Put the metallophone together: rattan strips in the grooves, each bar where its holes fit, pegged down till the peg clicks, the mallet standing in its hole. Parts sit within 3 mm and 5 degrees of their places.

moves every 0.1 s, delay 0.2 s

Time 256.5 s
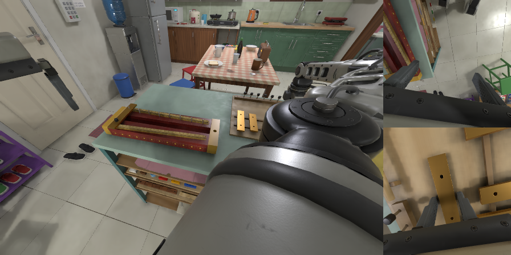C544 R620603376513599496471500404040e594528312 L426541292500600500436500423110e406497224 E449544

hold
R500500500
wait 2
R500492500
R498482500
R491471498500503500500
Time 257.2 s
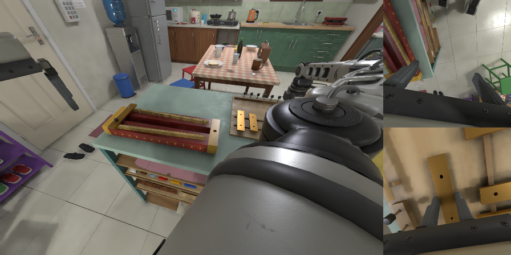C544 R620603376513599496471500404032e594528311 L426541292500600500436500423110e406497224 E449544

R480465497500505500500
R465472496500508500500
R453484495499511500500e503494493
R447491494499513500500
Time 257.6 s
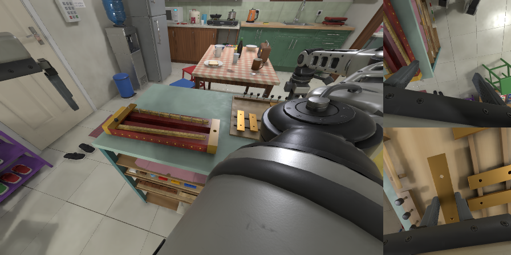C544 R614591375513599496466501406032e596524308 L426541292500600500436500423110e406497224 E449544

R445494494500513500500
R445495494500513501500
R444495494500513501500
R444495494500513501500
